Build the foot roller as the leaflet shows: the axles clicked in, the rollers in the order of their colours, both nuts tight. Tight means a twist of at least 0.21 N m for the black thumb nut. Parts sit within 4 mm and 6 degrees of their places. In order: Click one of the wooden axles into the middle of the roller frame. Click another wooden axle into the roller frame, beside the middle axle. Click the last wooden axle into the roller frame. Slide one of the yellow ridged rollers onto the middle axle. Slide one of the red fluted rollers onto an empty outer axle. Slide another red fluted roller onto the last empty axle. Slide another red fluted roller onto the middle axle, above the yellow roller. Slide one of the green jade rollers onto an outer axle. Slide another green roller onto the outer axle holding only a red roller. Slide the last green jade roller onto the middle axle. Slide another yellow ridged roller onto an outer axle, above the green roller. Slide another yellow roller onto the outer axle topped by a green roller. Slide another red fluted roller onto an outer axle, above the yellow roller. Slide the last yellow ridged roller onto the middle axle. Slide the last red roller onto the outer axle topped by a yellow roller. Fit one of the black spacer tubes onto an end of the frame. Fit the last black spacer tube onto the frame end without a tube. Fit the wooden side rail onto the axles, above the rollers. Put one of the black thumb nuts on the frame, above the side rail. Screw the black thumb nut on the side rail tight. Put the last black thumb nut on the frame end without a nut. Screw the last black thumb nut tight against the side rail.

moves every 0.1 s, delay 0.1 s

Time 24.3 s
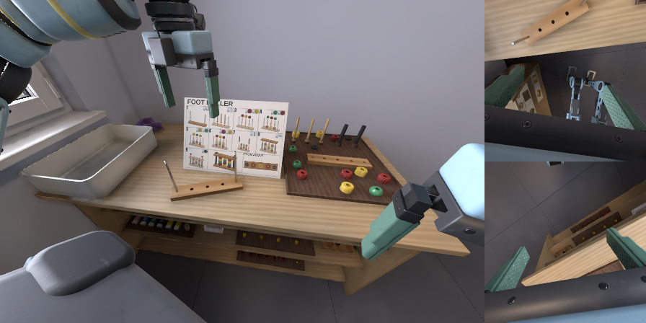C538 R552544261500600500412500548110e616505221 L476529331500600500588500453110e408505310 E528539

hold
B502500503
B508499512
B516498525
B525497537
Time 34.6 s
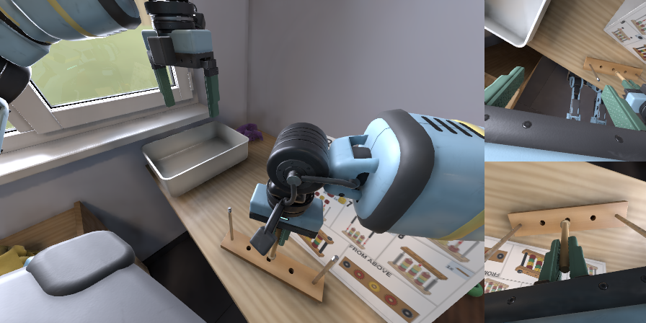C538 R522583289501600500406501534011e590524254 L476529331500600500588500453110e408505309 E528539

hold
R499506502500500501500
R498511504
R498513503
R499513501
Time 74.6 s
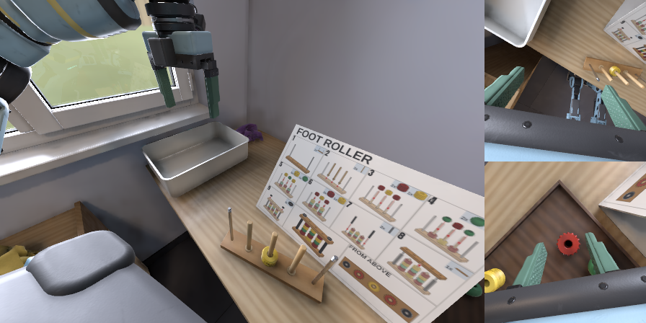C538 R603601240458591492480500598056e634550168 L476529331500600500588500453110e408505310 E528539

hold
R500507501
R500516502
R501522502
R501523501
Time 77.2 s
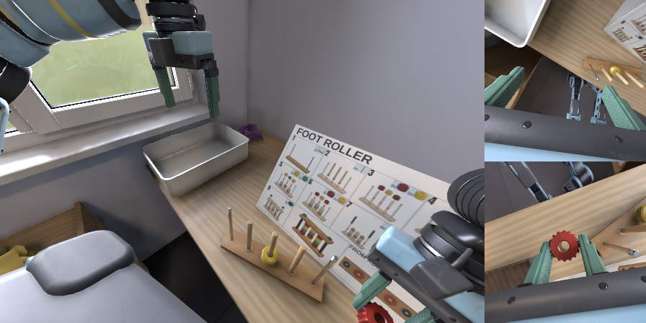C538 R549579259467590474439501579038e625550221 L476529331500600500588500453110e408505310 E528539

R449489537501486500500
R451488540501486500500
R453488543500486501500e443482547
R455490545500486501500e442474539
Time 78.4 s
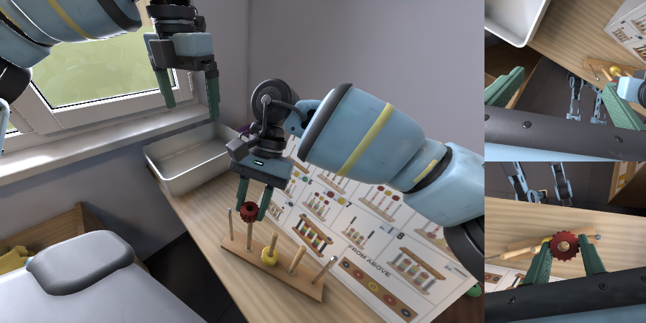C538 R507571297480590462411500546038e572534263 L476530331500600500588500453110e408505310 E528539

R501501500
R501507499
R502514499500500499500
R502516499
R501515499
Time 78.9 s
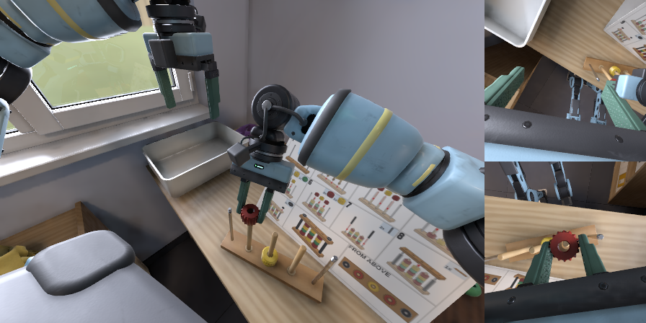C538 R508574296481591462411500546038e573535263 L476530331500600500588500453110e408505310 E528539

R500517500
R500521500
R500529500
R500534501
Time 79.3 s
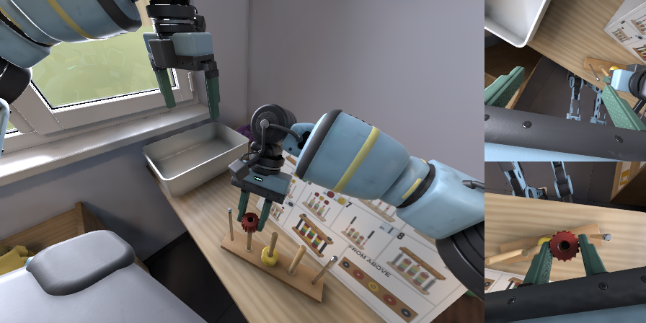C538 R508582296481591462411501546038e574540263 L476530331500600500588500453110e408505310 E528539

R500537500
R500537500
R500538500
R499536500
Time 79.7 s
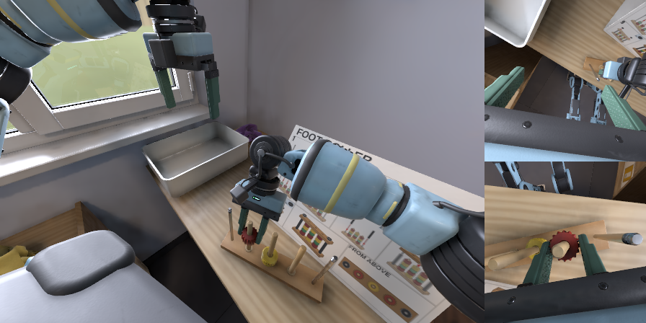C538 R508598296481591462411501546038e574548263 L476530331500600500588500453110e408505310 E528539

R500525500
R500512501
R500505500
hold
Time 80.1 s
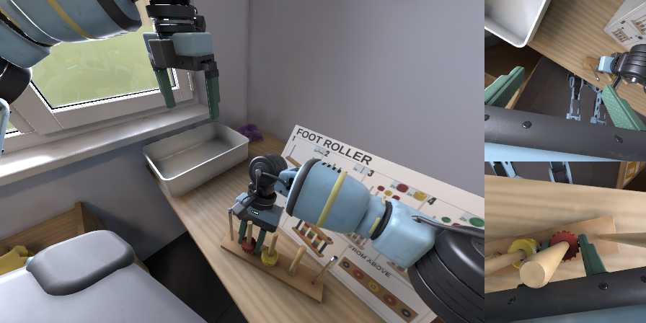C538 R508609296481591462411501546038e573554262 L476530331500600500588500453110e408505310 E528539

R500500500
hold
R500500500500500500510
R500500500500500500509
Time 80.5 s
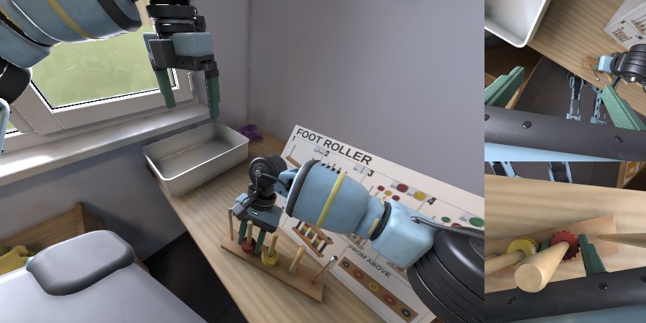C538 R508609296481591462411501546040e573554262 L476530331500600500588500453110e408505310 E528539

hold
hold
R500497500
R500484500
R500470500e503481502
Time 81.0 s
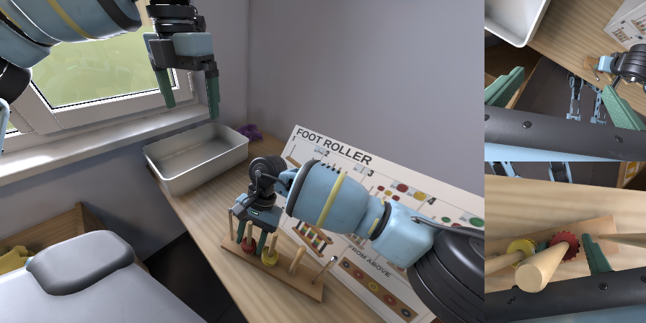C538 R508609296481591462411501546047e573554262 L476530331500600500588500453110e408505310 E528539

R501461500
R500456500
R500453500
R500453500
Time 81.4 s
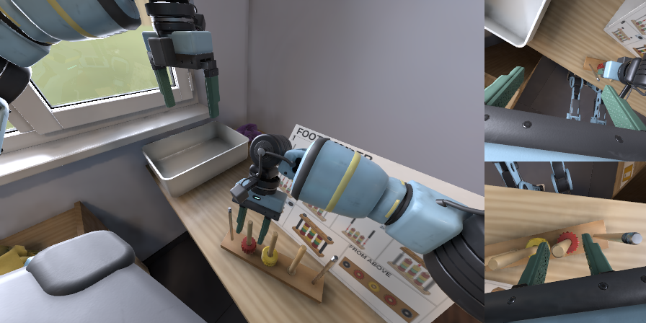C538 R508592296481591463411501547047e574545263 L476529331500600500588500453110e408505310 E528539

R500451500
R500453499e496469499
R500471499e497477499
R500490500
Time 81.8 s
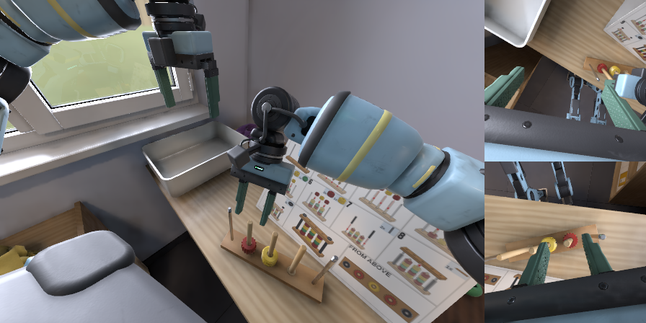C538 R508572296481591463411500546047e573533263 L476529331500600500588500453110e408505310 E528539

hold
hold
hold
hold
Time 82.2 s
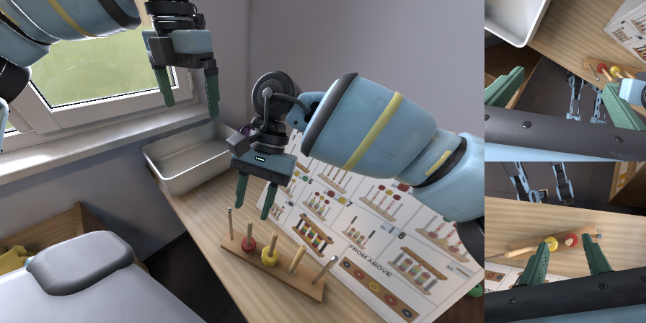C538 R508569296481591462411500546047e572530262 L476529331500600500588500453110e408505309 E528539

B499502498
B494507492
B488515483
B483523474
B479529468
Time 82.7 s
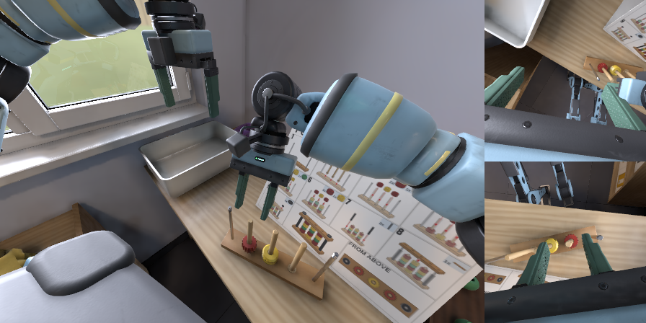C538 R508569296481591462411500546047e572530262 L476529331500600500588500453110e408504309 E528539

B476532465
B476532464
B478530466
B481527470
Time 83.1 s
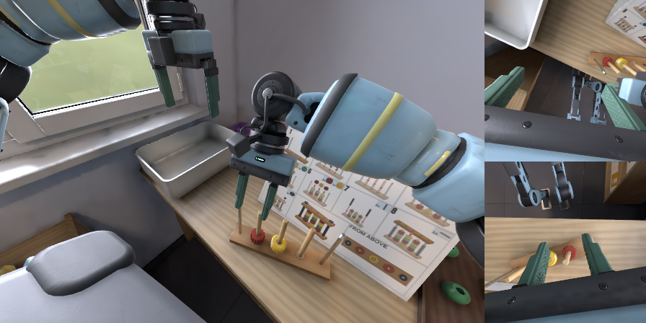C538 R508569296481591462411500546047e573530262 L476529331500600500588500453110e409505310 E528539

B485521477
B490513485
B496505494
hold
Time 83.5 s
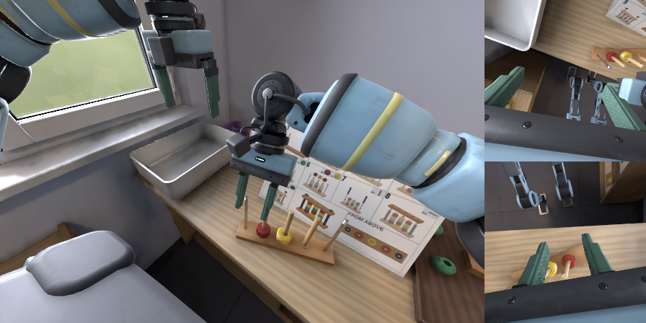C538 R508569296481591462411501546047e573530262 L476529331501600500588500453110e409505309 E528539

hold
hold
hold
hold
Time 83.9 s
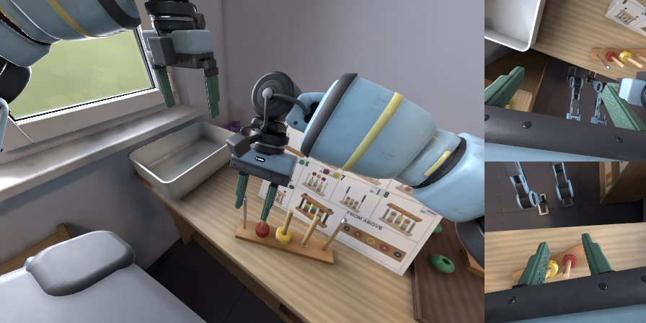C538 R508569296481591462411500546047e572530262 L476529331500600500588500453110e408504309 E528539

hold
hold
R502496499
R506493498500502500500
R519495494500506500500
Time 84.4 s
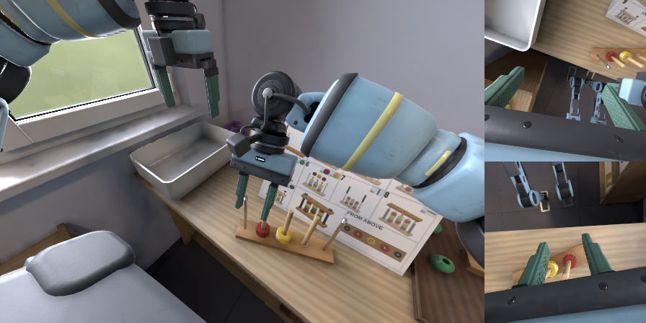C538 R508568296481591462411501546047e573530262 L476529331500600500588500453110e408505309 E528539

R533499490500511500500
R547503486500515500500
R555506483500518500500
R559509481499520500500e561508462
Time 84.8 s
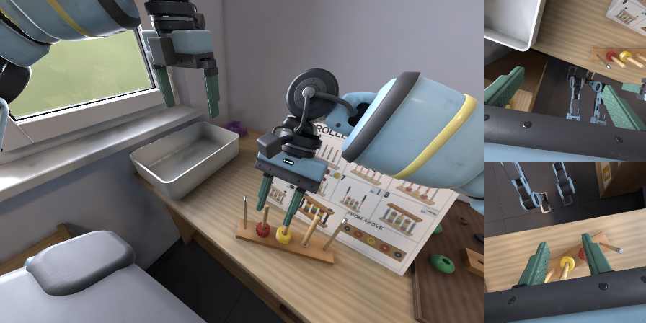C538 R521568292476591466419500559047e588531256 L476529331501600500588500453110e408505309 E528539

R559510481499520501510e555506458
R559510482500519500500
R560510482500519500500
R559512482499519500500
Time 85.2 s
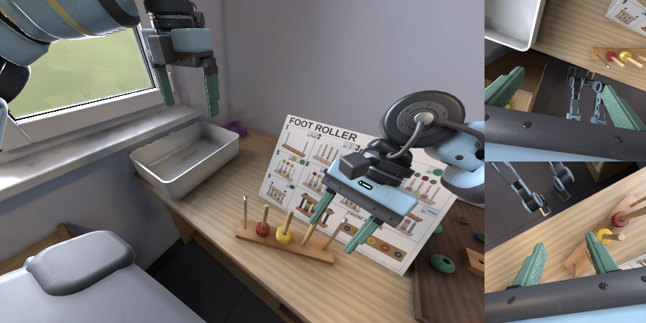C538 R547572284466591475440500580057e613534238 L476529331501600500588500453110e408504309 E528539

R560511483500520500500e533507447
R560511483500519500500e528504445
R560512483500519500500
R559513483499519500500
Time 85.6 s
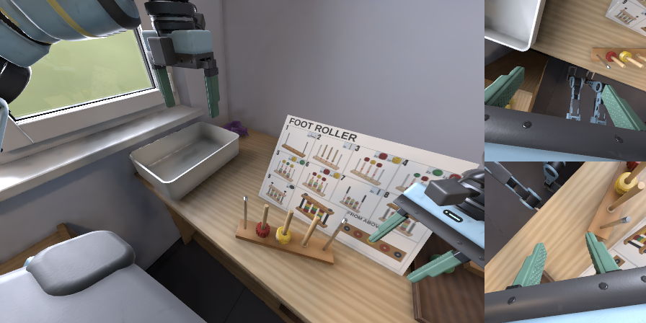C538 R574577277460591486466500594057e629538215 L476529331501600500588500453110e408505309 E528539

R560513483499520500500
R561513483500520499500
R561513483500519499500
R561513484500519500500e503501463
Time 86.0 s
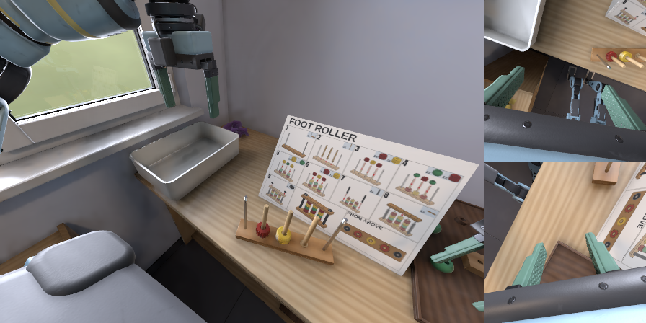C538 R600583269458591498496500600057e634541194 L476529331500600500588500453110e408505309 E528539

R560514484500519500500
R561515484500519499500
R561516484500519499500
R561516484500519500500
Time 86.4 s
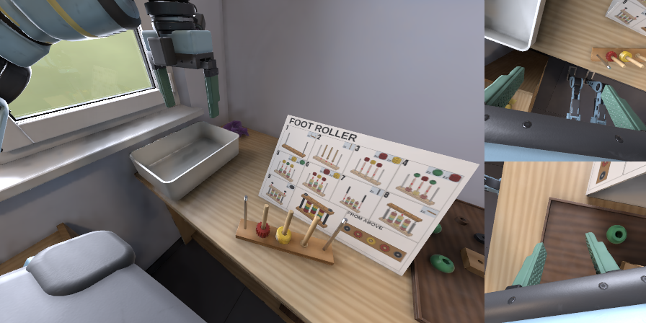C538 R627589261459591510524500597057e635543180 L476529331500600500588500453110e408505309 E528539

R561516483500519500500
R557517485500518499500
R550518487500516499500
R535516491500511500500e500500502
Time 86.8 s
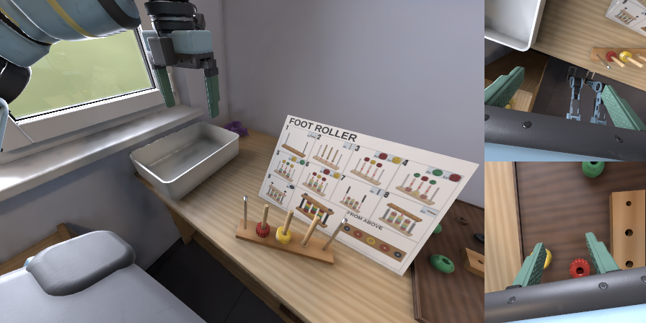C538 R653596254463591521550500586057e635545175 L476529331500600500588500453110e408505309 E528539

R520512495500506500500
R508506499500503499500
hold
hold
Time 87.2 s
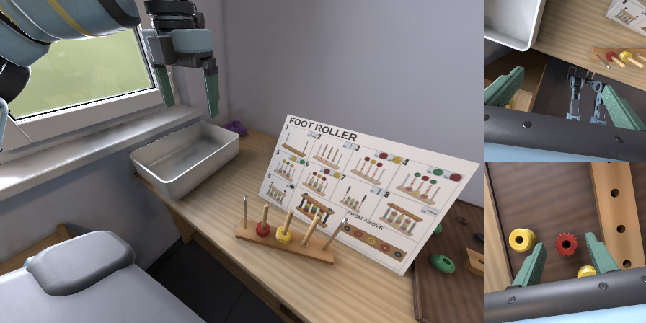C538 R663601251466591525560501580057e635545176 L476529331500600500588500453110e408504309 E528539

R500508500
R500516499
R500522499
R500523499
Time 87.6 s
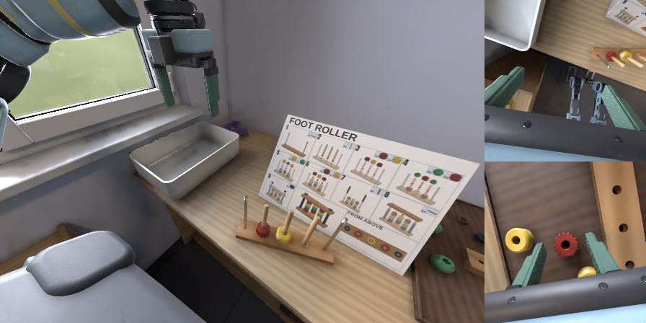C538 R663604251466591525560500580057e635546176 L476529331500600500588500453110e408504309 E528539

R500517500
R500509500501500500476
R500504500
hold
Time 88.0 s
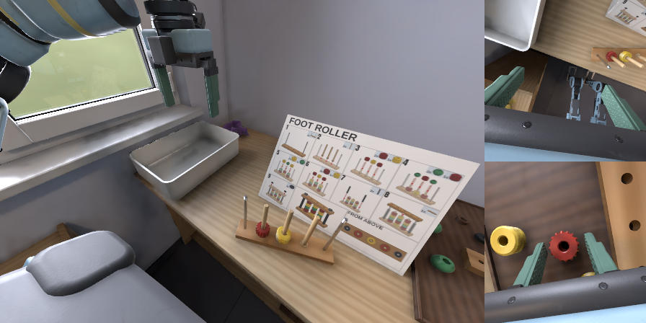C538 R663611251466591525560500580047e635548176 L476529331500600500588500453110e408504309 E528539

hold
hold
R500500500500500500493
R500500500500500500504
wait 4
R500492500
R497483501500501500500
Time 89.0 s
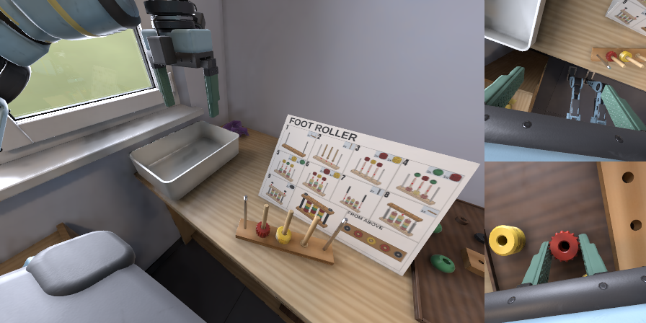C538 R663611250466590526560500580039e635548176 L476529331500600500588500453110e408504309 E528539

R486473505500503500500
R474467510499507500500
R460466516499510500500
R450468520500513501500
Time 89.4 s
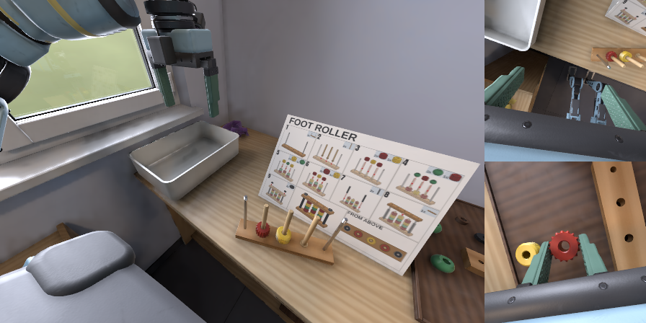C538 R655599254469591527566500575039e635545172 L476529331500600500588500453110e408504309 E528539

R446472522500514501500
R444475523500514501500
R443477523500514501500e501492504
R443479523500515501500
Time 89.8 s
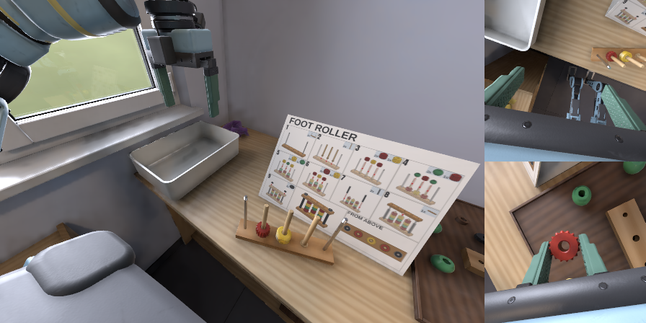C538 R632587264475591534580500560039e634542168 L476529331500600500588500453110e408504309 E528539

R443480523500515501500
R443482523500515501500
R443482523500515500500
R443482523500516500500e500486542
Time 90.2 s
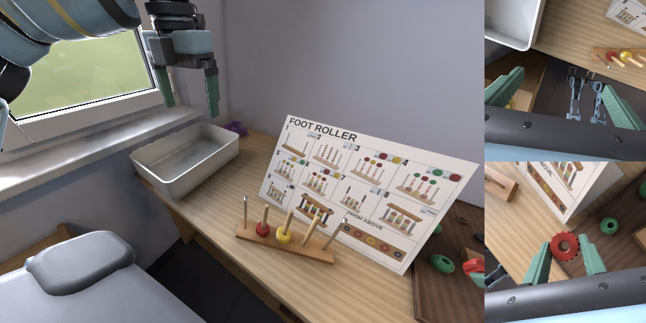C538 R607579274483591539591500541039e635540176 L476529331500600500588500453110e408505309 E528539

R443483523500516501500
R443484523500515501500
R443486523499515500500
R443486523500516500500e478477564
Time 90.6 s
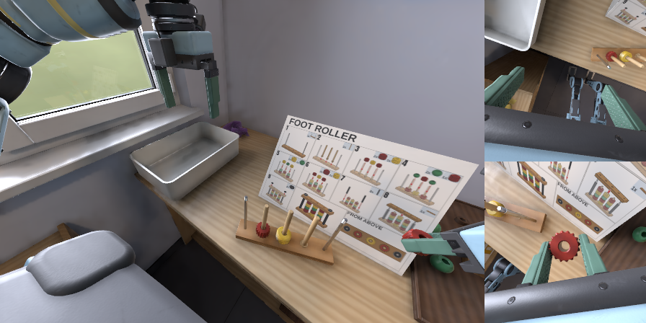C538 R582572285492591542598500519039e634534197 L476529331500600500588500453110e408505310 E528539

R443488523500516500500
R444491523500515500500
R448497521500514501500
R456504518500512501500
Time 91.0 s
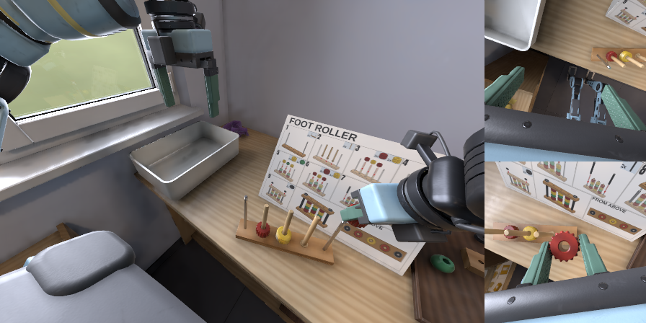C538 R557567295502591542600499496039e622525225 L476529331500600500588500453110e408504309 E528539

R472510511500508500500
R486512505501504500500
R496508502
hold
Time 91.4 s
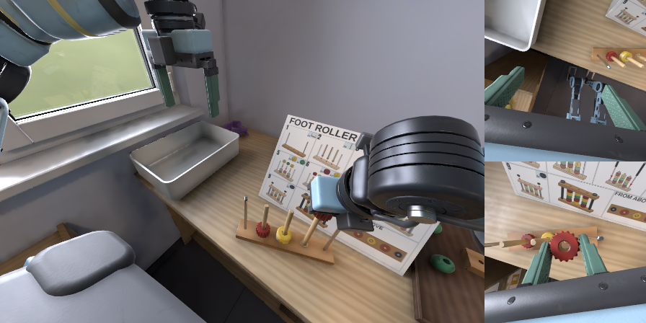C538 R546571299507590542599500485039e611524239 L476529331500600500588500453110e408504309 E528539

R500500500
hold
R500500500
R501502501499500500500e499497500
R501505503
R501506503
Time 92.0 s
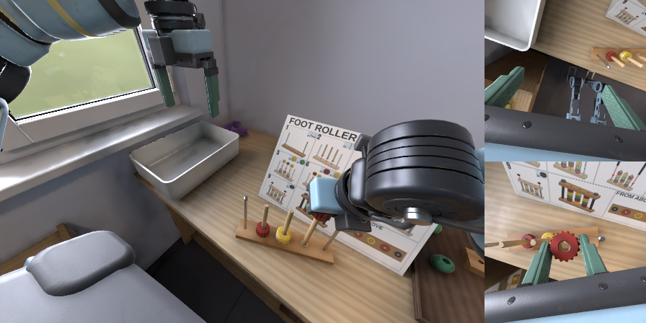C538 R546571299506590542599500486039e611524239 L476529331500600500588500453110e408504309 E528539

R501508502
R501509501
R500512500
R500517500
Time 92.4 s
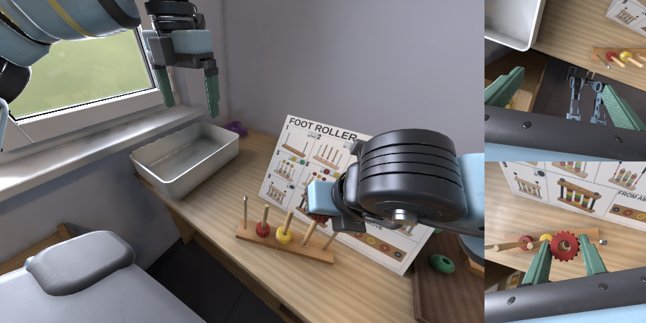C538 R547575300506591542599500486039e611526239 L476529331500600500588500453110e408505309 E528539

R500522500
R500529500
R500534500
R500536500e499519503
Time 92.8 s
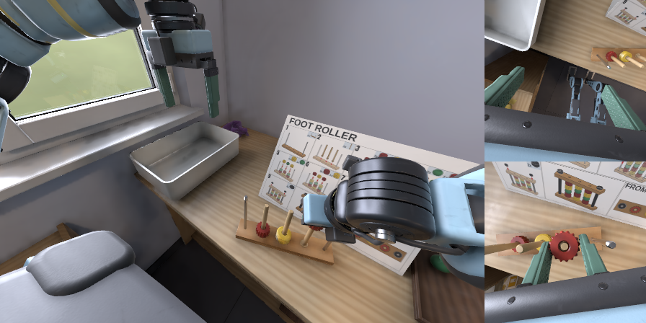C538 R547584300506591542599500486039e611531240 L476529331500600500588500453110e408505309 E528539

R500537500e498518503
R499538500e499521502
R499536499500501501500e498521502
R500525499
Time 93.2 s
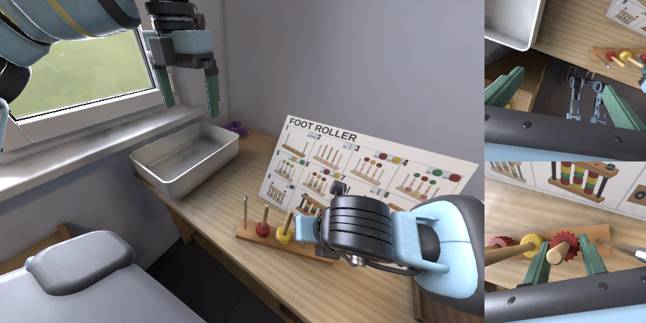C538 R547601300507591542599499486039e611540241 L476529331500600500588500453110e408505310 E528539

R500512500
R500504500
R500501500
hold
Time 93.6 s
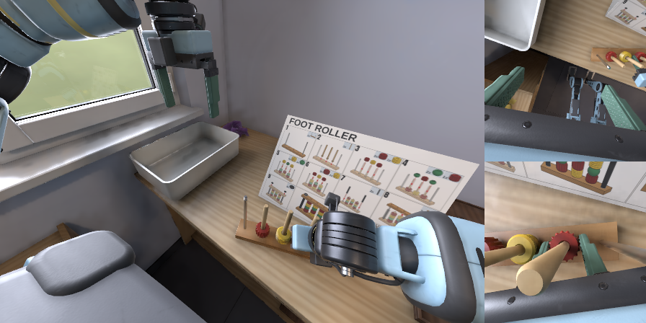C538 R547608300506591542599500485039e611545242 L476529331500600500588500453110e408505309 E528539

hold
hold
R500500500500500500510
R500500500500500500507
hold
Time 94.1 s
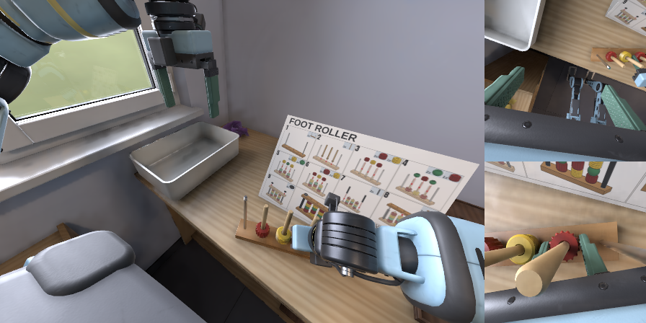C538 R547608300506591542599500485046e611545242 L476529331500600500588500453110e408505309 E528539

hold
R500499500
R500491500
R500481500
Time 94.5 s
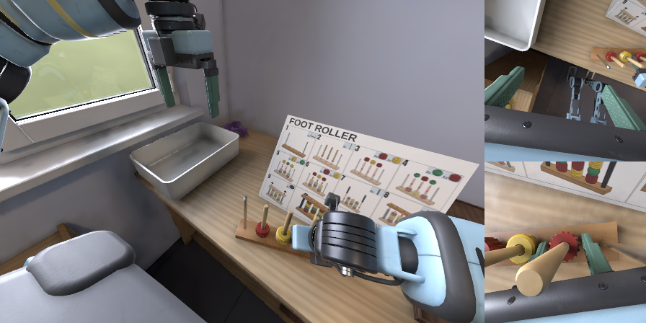C538 R547608300506591542599500485046e611545241 L476529331500600500588500453110e408505309 E528539

R500468500
R500457500e501473498
R500448500e500466497
R501445500500500499500
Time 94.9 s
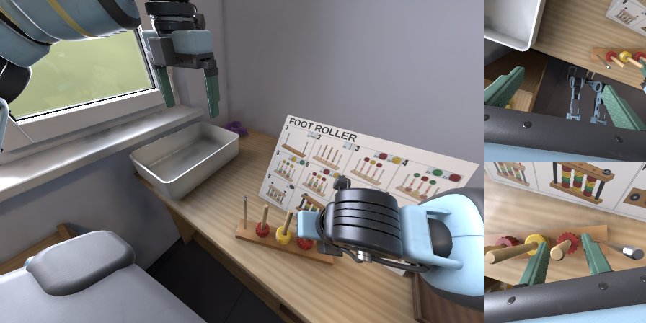C538 R546592300506591542599500485046e611537241 L476529331500600500588500453110e408505309 E528539

R503453498500501499500
R508464496500504500500
R521477488500512500500
R535486479499521500500
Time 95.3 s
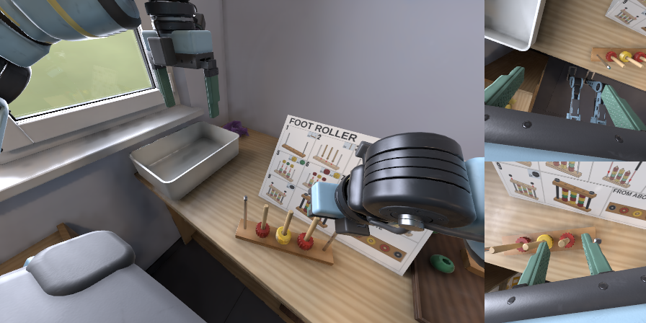C538 R549573299508590542598500480046e612526238 L476529331500600500588500453110e408505309 E528539

R547494472499528500500e520493472
R553500467500532500500e523495466
R556504464500534499500
R556506464499534499510
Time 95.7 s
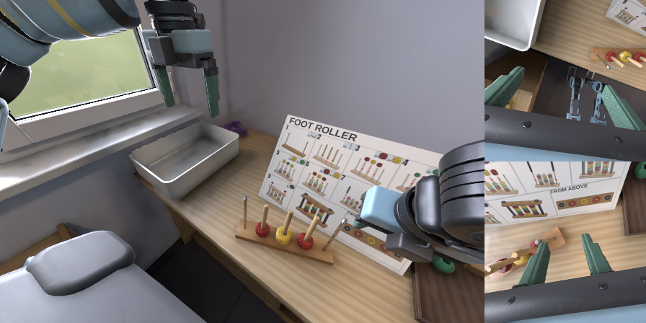C538 R570571286524591535581500441046e620523227 L476529331501600500588500453110e408505309 E528539

R557509464499534500500
R555511464500534500500e518508460
R554512463500534500500e516508458
R554512463499534500500e513510459
